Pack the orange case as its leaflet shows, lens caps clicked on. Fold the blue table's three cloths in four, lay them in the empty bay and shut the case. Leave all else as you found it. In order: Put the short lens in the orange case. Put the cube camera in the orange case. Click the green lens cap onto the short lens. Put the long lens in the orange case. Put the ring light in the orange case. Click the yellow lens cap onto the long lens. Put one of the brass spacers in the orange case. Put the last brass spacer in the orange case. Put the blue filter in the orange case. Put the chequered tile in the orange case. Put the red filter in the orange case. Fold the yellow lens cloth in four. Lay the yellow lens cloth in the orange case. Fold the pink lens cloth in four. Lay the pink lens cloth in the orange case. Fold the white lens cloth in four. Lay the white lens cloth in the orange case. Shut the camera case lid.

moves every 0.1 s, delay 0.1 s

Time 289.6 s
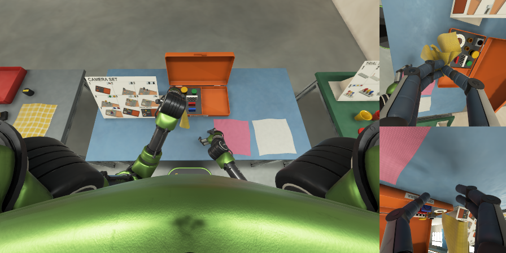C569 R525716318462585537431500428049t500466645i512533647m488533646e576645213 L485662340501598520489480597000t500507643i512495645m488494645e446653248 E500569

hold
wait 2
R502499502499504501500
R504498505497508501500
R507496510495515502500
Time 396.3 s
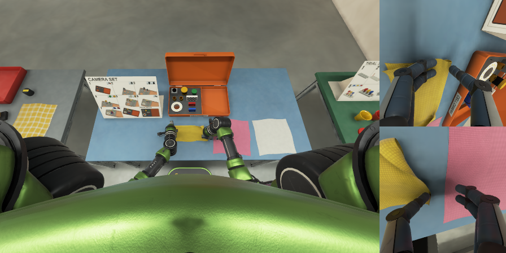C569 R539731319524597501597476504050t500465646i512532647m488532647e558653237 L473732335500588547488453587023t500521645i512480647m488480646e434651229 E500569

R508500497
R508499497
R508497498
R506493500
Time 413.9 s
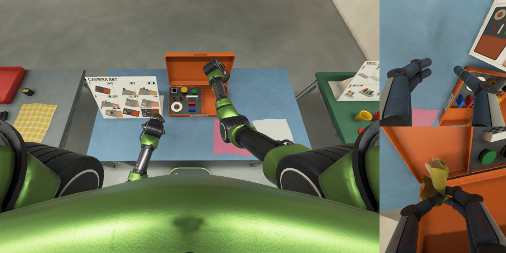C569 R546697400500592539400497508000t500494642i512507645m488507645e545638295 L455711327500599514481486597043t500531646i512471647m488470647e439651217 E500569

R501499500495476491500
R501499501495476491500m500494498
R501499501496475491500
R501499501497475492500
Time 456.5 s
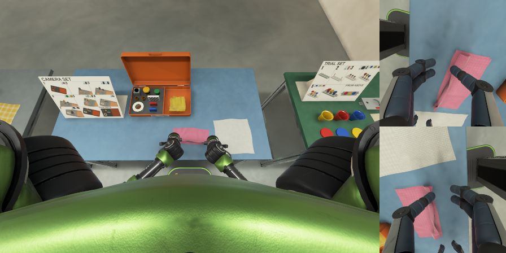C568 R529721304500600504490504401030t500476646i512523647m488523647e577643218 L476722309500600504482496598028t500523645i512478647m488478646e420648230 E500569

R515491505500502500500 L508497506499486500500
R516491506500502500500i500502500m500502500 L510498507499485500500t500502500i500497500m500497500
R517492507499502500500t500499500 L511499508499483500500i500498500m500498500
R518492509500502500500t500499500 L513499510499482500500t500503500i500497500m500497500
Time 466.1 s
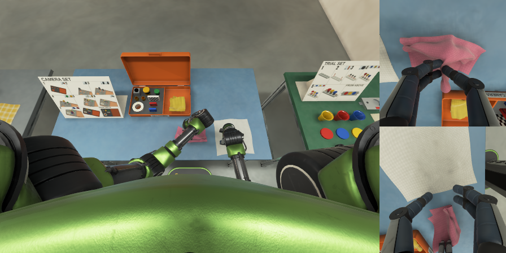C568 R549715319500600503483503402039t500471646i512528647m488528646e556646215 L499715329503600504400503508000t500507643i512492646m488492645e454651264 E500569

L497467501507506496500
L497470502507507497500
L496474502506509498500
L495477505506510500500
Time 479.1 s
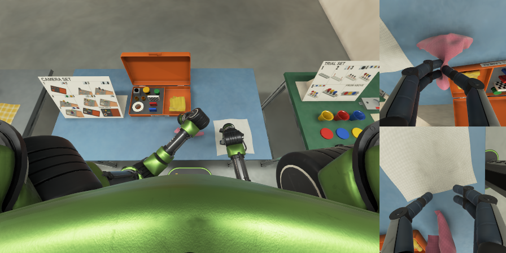C568 R550715319500600503483503402039t500471646i512528647m488528646e556646215 L495699333508598518404503529000t500507643i512492646m488492645e446653256 E500569

L499511486500496498500
L499513484499496498500
L499514484499495498500
L499515483499495498500
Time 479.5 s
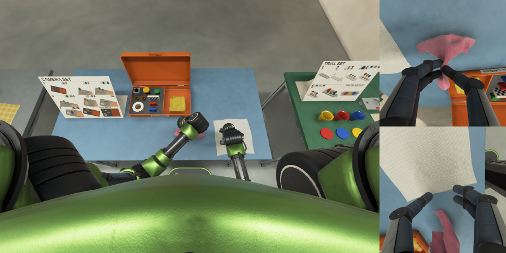C568 R550715319500600503483503402039t500471646i512528647m488528646e556646215 L494703329509598519403504525000t500507643i512492646m488492645e445653254 E500569

L499516482498495498500
L499516481498496498500
L499515482498496498500
L499515482498496498500
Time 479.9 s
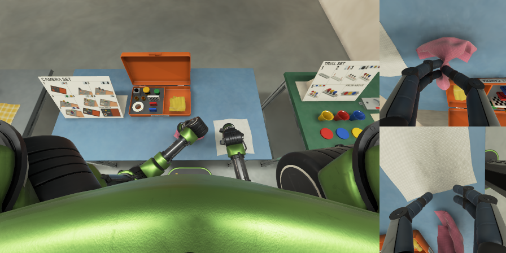C568 R550715319500600503483503402039t500471646i512528647m488528646e556646215 L494708323510598517402507520000t500507643i512492646m488492645e442653252 E500569

L499514483498496499500
L499513484498497499500
L499512486498497499500
L499511487498497498500
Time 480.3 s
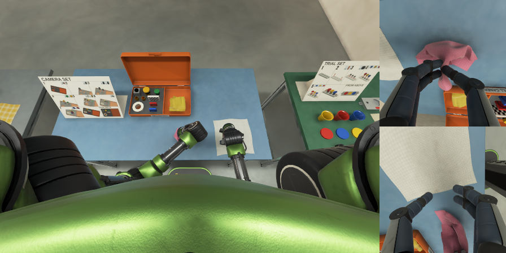C568 R550715319500600503483503402039t500471646i512528647m488528646e556646215 L494712319511598516402508516000t500507643i512492646m488492645e441653250 E500569

L500510489
L499507492499498499500
hold
hold
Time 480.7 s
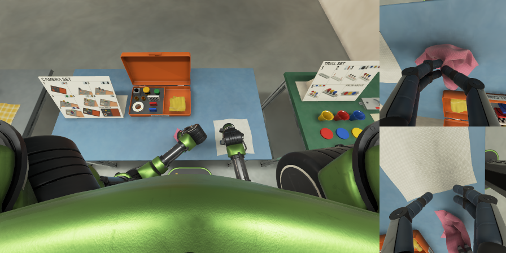C568 R550715319500600503483503402039t500471646i512528647m488528646e556646215 L494715315512598515401510513000t500507643i512492646m488492645e439653249 E500569

hold
hold
L500499499
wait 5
L500500497
L499500493500501500500
L499501490
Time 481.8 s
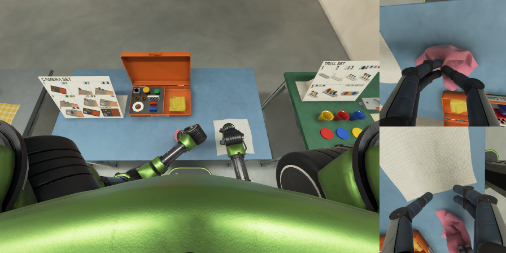C568 R550715319500600503483503402039t500471646i512528647m488528646e556646215 L494715315512598515401510513000t500507643i512492646m488492645e439653249 E500569

L499501487500502500500
L499502485501502500500
L498503483501503500500
L498504481501503501500
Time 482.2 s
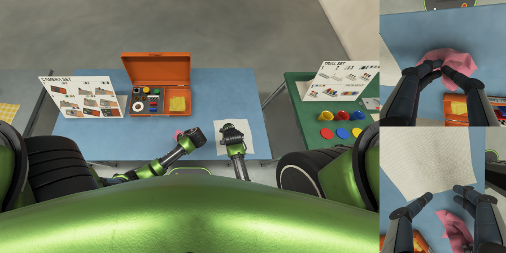C568 R550715319500600503483503402039t500471646i512528647m488528646e556646215 L494716310512598515402510515000t500507643i512492646m488492645e436653247 E500569

L498506479500504501500
L498510478500504501500
L497514478499505501500
L498517479499506501500
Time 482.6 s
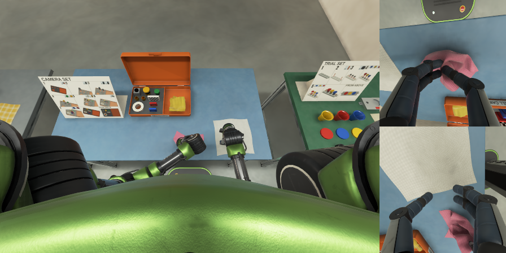C568 R550715319500600503483503402039t500471646i512528647m488528646e556646215 L493719304512598515402509520000t500507643i512492646m488492645e433652245 E500569

L498520482499506502500
L498519485499505501500
L499518489499504501500
L499515492499503501500
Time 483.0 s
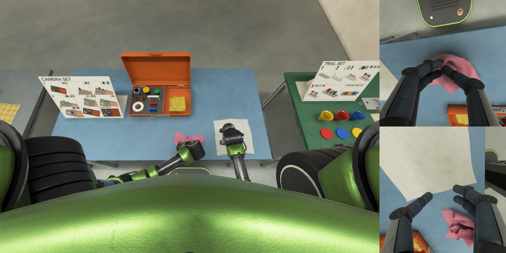C568 R550715319500600503483503402039t500471646i512528647m488528646e556646215 L493724300511599513403507525000t500507643i512492646m488492645e431652245 E500569

L500513495499503501500
L500511497
L500509498500502501500
hold
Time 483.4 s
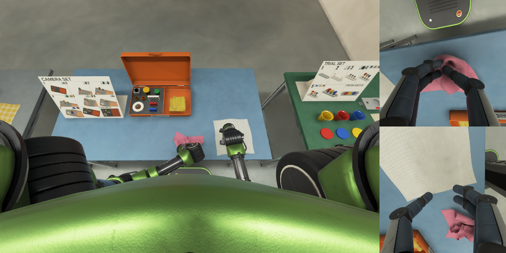C568 R550715319500600503483503402039t500471646i512528647m488528646e556646215 L493728298510599512404507527000t500507643i512492646m488492645e431652245 E500569

hold
hold
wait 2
Lt500499499i500502499m500502499
Lt500509501i500492500m500492500
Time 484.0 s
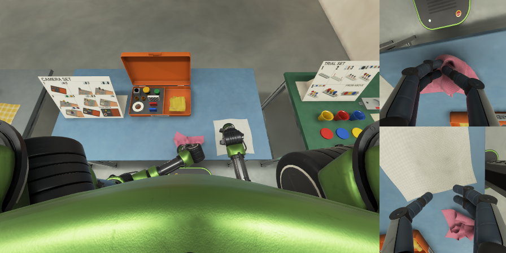C568 R550715319500600503483503402039t500471646i512528647m488528646e556646215 L493729298510599512404506528000t500507643i512492646m488492645e431652245 E500569

Lt500516502i500486501m500486501
Lt500516502i500486501m500486501
Lm500491501
hold
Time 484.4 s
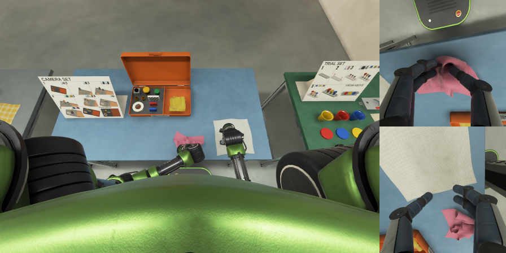C568 R550715319500600503483503402039t500471646i512528647m488528646e556646215 L493729298510599512404506528027t500523645i512479646m488479646e431652245 E500569

hold
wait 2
L500498500
R499500500500501500500 L500496500
L500494500
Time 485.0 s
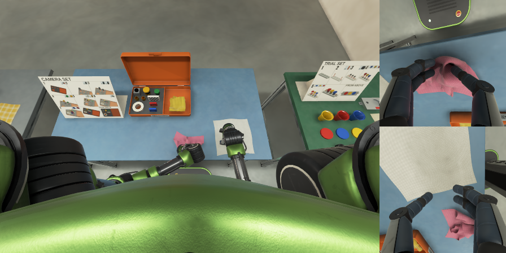C568 R550715319500600503483503402039t500471646i512528647m488528646e556646215 L493729298510599512404506528030t500524645i512477646m488478646e431652245 E500569

L499492500
L499492501
R500499499500501500500i500499500m500499500 L499491501
R499499500 L500491502
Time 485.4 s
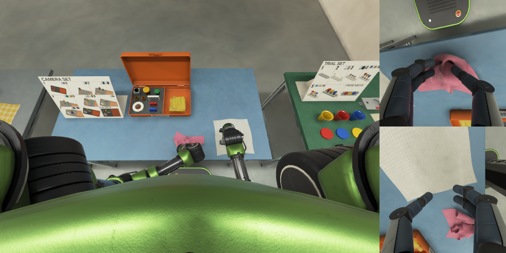C568 R549715319500600503482503402039t500471646i512528647m488528646e556646215 L493727298509599512404506528030t500524645i512477646m488478646e431652245 E500569

R499499500501501500500t500501499i500499500m500501500 L500490502499501501500
R498500500501501500500m500499500 L499490503
R498500500t500501500m500501500 L499489504499502501500
R497500500500502500500t500504500i500498500m500498500 L498489505500504501500
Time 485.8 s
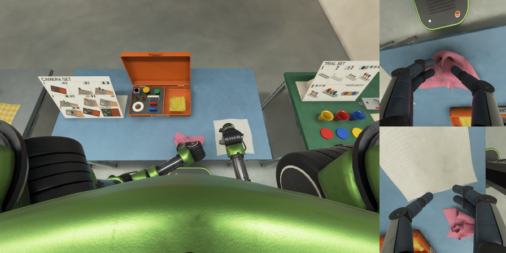C568 R549715319500600504481504402038t500472645i512527646m488528646e557646215 L492723299509599511404505529030t500524645i512477646m488478646e431652245 E500569

R497500500t500501500i500499500 L498488506500507502500
R497500501500502500500t500503500i500497500m500497500 L495488508500511502500t500497500i500503500m500502500
R496500501500502500500t500499500i500499500 L493487510499514503500t500501500i500499500m500499500
R495500501500503500500 L490487513499518503500t500500501i500499500m500500501
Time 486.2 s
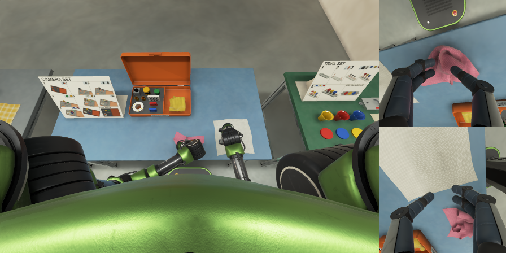C568 R548715319500600504479504402033t500475645i512525646m488526646e557646216 L492720301508599510407504536028t500523645i512478646m488478646e431652245 E500569

R495500501500504500500t500500501m500501500 L487487515499520504500t500500501i500501500
R494501502500505500500t500501500m500499500 L485488518500523504500t500499500i500501500
R492501502499506500500t500501500m500501500 L483490519500525504500
R490502503499507500500i500499500m500499500 L483492520500526504500
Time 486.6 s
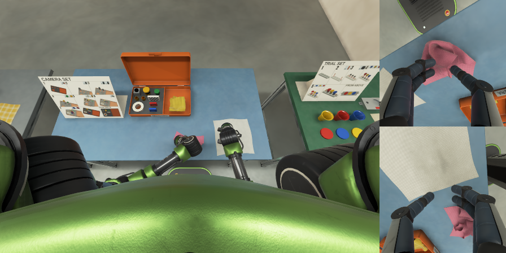C568 R546715320500600504474503404033t500475646i512525646m488525646e559647217 L487716307506600507419501559028t500523645i512478646m488478647e429652242 E500569

R488502503499507501500i500501500m500501500 L483495520499525504500
R486503504498508501500t500504499i500498500m500498500 L483497521499524504500
R485504504498508501500t500501500 L482500521499522503500
R484505505498509501500t500503499 L482501520500521502500
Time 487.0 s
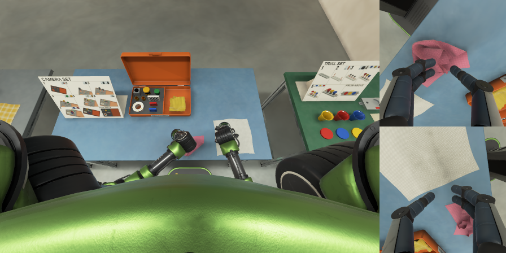C568 R543716321499600502467502406030t500477645i512524646m488524646e560648220 L483715312504600504435499576028t500523645i512478646m488478647e429651240 E500569

R483506505498509501500t500500501m500498500 L483502520500519502500
R482505505498508500500t500502500i500498500m500499500 L483503519500517501500
R481505505498508500500t500499500i500499500 L484504519499515501500t500499500m500502499
R481504505499508500500 L484505518499514501500m500501499
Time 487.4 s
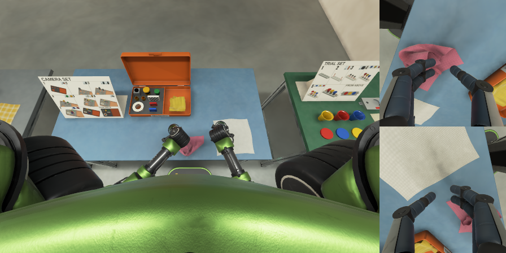C568 R538718322499600500459500409027t500478645i512522646m488523646e561649226 L477716319502600502452499588028t500523645i512478646m488478647e429651237 E500569

R482505504499507501500t500499500m500501500 L485505517499513501500
R483505504499507501500m500499500 L486505516500512501500
R485505504499506501500 L487505515500511501500
R486504504499505500500 L488505514500510501500
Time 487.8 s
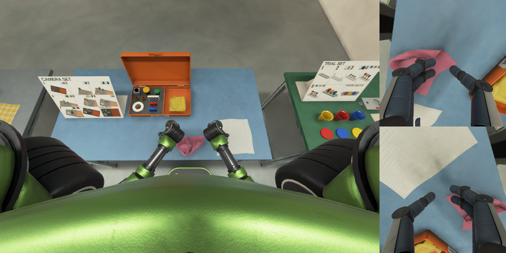C568 R532720324498600499451498413028t500477645i512522646m488522646e561651231 L473718324502600500465500594026t500522645i512478646m488479646e431651235 E500569

R487503503499505500500m500501500 L488505513500509501500
R487503502499504500500t500503500i500498500m500499500 L489505512500508501500
R488503503499504501500t500499500i500501500m500501500 L490506511500507501500
R489503502499503501500t500503499i500497500m500497500 L491505510499507500500i500501500
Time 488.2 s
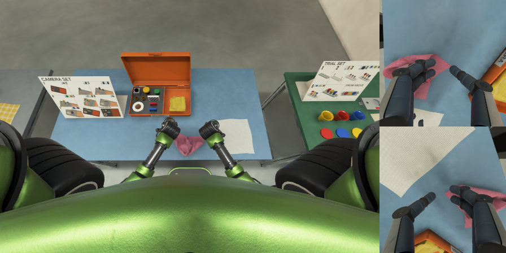C568 R528721325498600498447497415026t500478645i512521646m488522646e560652236 L469719328501600499474501597026t500522645i512478646m488479646e434651236 E500569

R490503502499503501500t500499500i500500501m500499500 L492505508499506500500
L494504505500505500500
Rt500499501i500501500
hold
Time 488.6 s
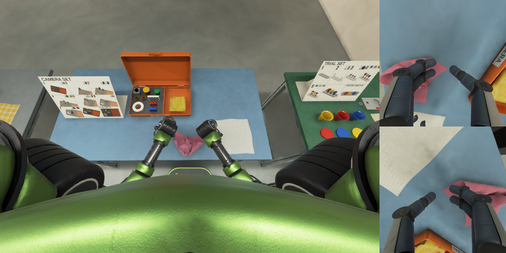C568 R525722326497600497444496417026t500477645i512521647m488521646e559652239 L467721331500600499481501598026t500522645i512479646m488479646e435652236 E500569

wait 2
L500499500
R500500500
R498501499 L501500499500501500500
R496502498500499500500 L503502498500502500500
R494503497500497500500t500501500 L506504498500504500500
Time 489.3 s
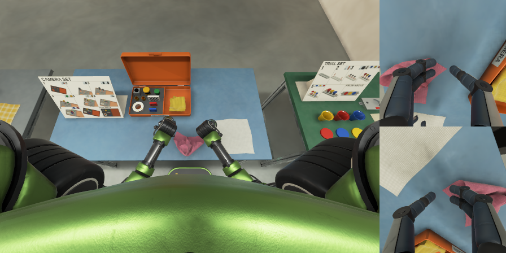C568 R525722326497600497444496417026t500477646i512521647m488521646e559652239 L467721331500600499481501598026t500522645i512479646m488479646e435652237 E500569

R493504497500495500500 L507505497500506500500
R492505496500494500500 L509506497500508500500m500501500
R491507496500493500500 L509507497500510500500
R489508495500492500500i500499500 L511509497500512500500
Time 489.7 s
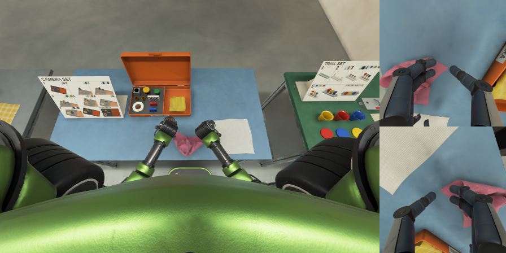C568 R523723325498600497448496414026t500478646i512521647m488521646e559652239 L469723331500600499488501599026t500522645i512479646m488479646e435652237 E500569

R488509495500491500500 L511510497500513500500
R488510495500490500500 L511511497500514500500t500498500i500501500
R489511495500490500500 L510512497500515500500t500495498i500504499m500503499
R491512495500490500500m500499501 L509513497500514500500t500499500i500501500m500501500
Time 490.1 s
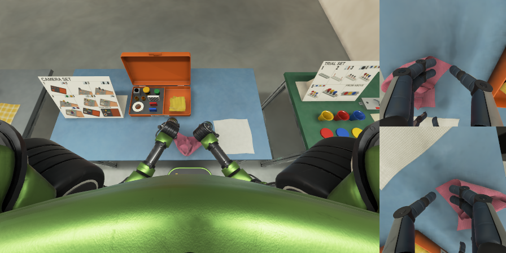C568 R520726324498600496456496410025t500478646i512520647m488521646e559652240 L472726330500600499500501600025t500522645i512479646m488480646e435652237 E500569

R492513496500491500500 L508513497500513500500t500501501m500500501
R494513497500492500500m500499500 L506513497500511500500m500499501
R495513497500494501500 L505513497500509499500
R497511497500496501500 L503512497500507499500
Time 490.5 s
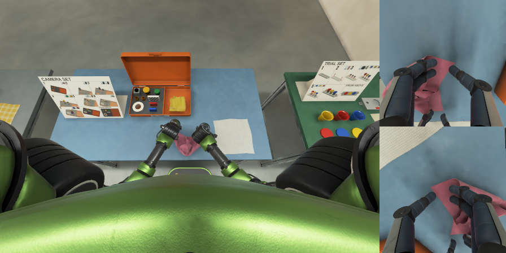C568 R517730323499600496465496406025t500478646i512520647m488520647e559652240 L475730330499600498515502599023t500521646i512481646m488480647e435652238 E500569

R498509497 L502509498
R499507498501498500500 L501507499
L500504499500501500500
R500503499 L500503499
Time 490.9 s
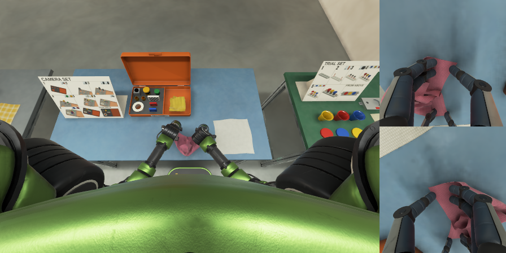C568 R516733323498600496469496405024t500479646i512520647m488520646e559652241 L475733329500600498521502598023t500521646i512481646m488480647e436652239 E500569

R500503499 Lt500501500
hold
R500503499
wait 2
Rt500502500i500498500m500499500 Lt500498500i500501500m500502500
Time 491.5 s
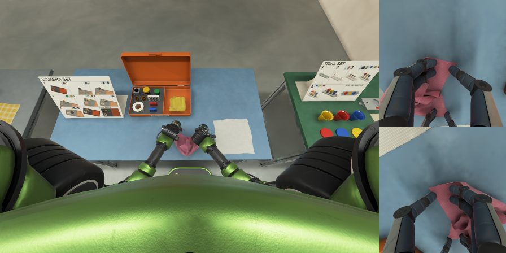C568 R516734323499600497469497405023t500479645i512520647m488520646e559652241 L475734330500600499521501598023t500520645i512481646m488480647e436652239 E500569

Rt500507498i500494498m500495498 Lt500493498i500505499m500506498
Rt500511496i500491497m500491497 Lt500489496i500509497m500509497
R500502498498500500500t500511496i500491497m500491497 Lt500489496i500509497m500510497
R500501499i500493498m500493498 L500501499t500492497i500507498
Rt500504499 Lt500495499m500505499
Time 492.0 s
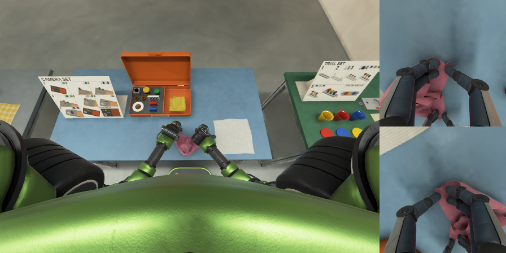C568 R516734323499600496469496405006t500489642i512513644m488512644e559652241 L475734329500600498521502598006t500511642i512488644m488488644e436652239 E500569

R500500499499500501500t500503500i500496500m500496500 Lt500497500i500504500m500504500
R500500499499500501500t500503500i500497500 Lt500497500m500503500
R501499499498500501500i500497500m500497500 L500499499499500500500t500497500i500503500m500503500
Rt500504499i500496499m500497499 Lt500499500m500501500
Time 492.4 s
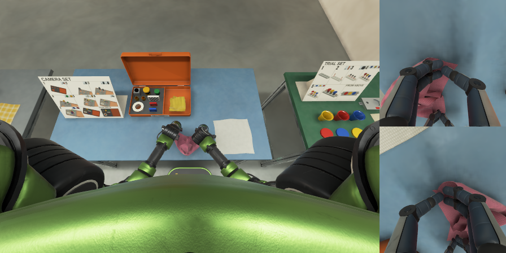C568 R516734323498600495469494405000t500494641i512508644m488507643e559652241 L475734329500600498521502598000t500505641i512493644m488494644e436652239 E500569

R501499500498500501500m500497499 Lt500506505i500497503m500497503
R500500500m500497500 L500500500499500501500t500504504i500499503m500499503
Rt500503500i500497500 Lt500502503m500500502
R500500499499500500500m500497500 Lt500499502i500503501m500503501
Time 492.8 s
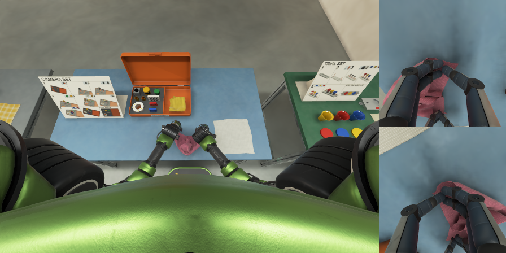C568 R516734323497600493469492405000t500496641i512506643m488506643e559652241 L475734329500600497521503598000t500507644i512492645m488493646e436652239 E500569

Ri500496499m500497499 Lt500498501i500504500m500504500
Rt500504499i500496499m500495499 Lt500497501i500504500m500504500
Rt500505498i500495498 Lt500496501i500505500m500505500
Lt500499500i500501500m500501500
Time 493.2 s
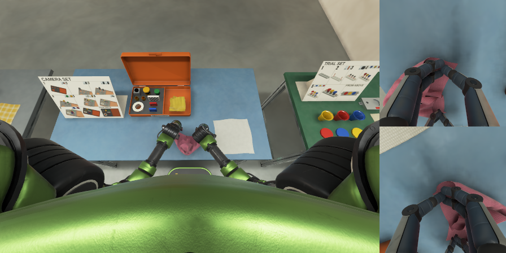C568 R516734323497600492469492405000t500496642i512505644m488505644e558652242 L475734330499600497521503598000t500505645i512495647m488495647e436652240 E500569

Rm500495498 Lt500494497i500506497m500506497
Rt500505498 Lt500489494i500510495m500511495
Lt500487494i500512495m500512495
Lt500487494
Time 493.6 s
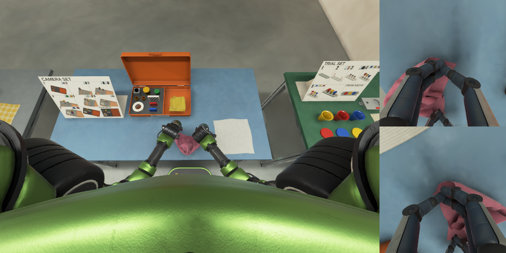C568 R516734323497600492469491405000t500497642i512505644m488504644e558652242 L475734330499600497521503598000t500503645i512497646m488497646e436652240 E500569

Lt500488494
L499502498
R500498500 L499500498
R501496500501500500500 L499498498
R501494500502500499500 L500496499
R501492500i500495498 L500494499
